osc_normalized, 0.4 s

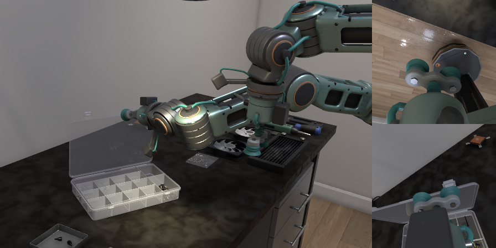R 751 -346 940, 35 -90 -26, -94 -34 -9, 40. L 560 21 996, 0 -2 -100, -65 -76 1, 40. Camera 873 689 1297, -23 -91 -34, -97 22 7

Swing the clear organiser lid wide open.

[-0.007, -0.016, -0.031, -0.423, -0.081, -0.027, -1.00, 0.000, 0.000, 0.000, 0.000, 0.000, 0.000, -1.00]
